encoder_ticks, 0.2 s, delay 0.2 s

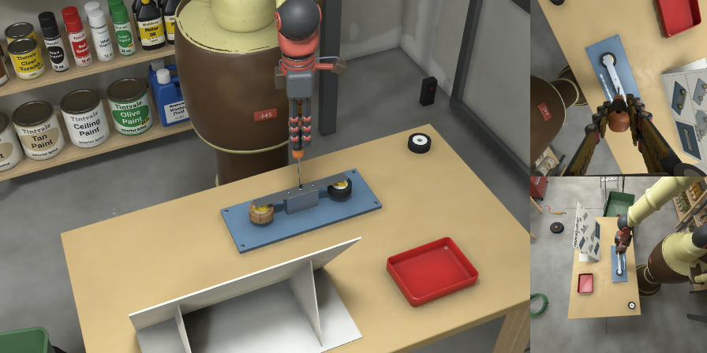R joints 0 -1 39 108 0 33 104, 468 5 244, 1 0 -100, 97 -23 1, 30. Torso joints 384. Base. Camera 1492 -328 1166, -70 17 -70, 28 96 -4
2043,2032,2491,3279,2052,2428,3228,30,384,0,0,2048

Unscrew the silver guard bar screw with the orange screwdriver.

2044,2043,2493,3271,2048,2427,2887,21,383,0,0,2048
